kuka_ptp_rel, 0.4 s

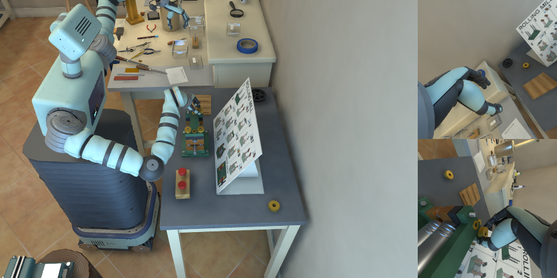R joints 73 27 -53 106 70 -79 8, 505 81 164, 53 -1 -85, 2 100 1, 11, tips 11 23 104, 14 56 105, 5 38 53. L joints 114 118 -70 123 128 -100 74, 397 393 382, 0 0 -100, -98 -18 0, 48, tips 13 -9 104, 17 -69 106, 4 -70 105. Torso joints 204. Base. Camera 585 -910 1113, -3 66 -75, 100 4 0

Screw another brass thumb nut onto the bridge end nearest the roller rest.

R: PTP_REL {A1 1.26, A2 -2.67, A3 -1.71, A4 0.33, A5 -4.86, A6 -8.49, A7 15.81}
R: GRIP(0.0)
L: PTP_REL {A1 -0.06, A2 -0.29, A3 -0.02, A4 -0.11, A5 -0.10, A6 -0.04, A7 0.15}
L: GRIP(48.5)
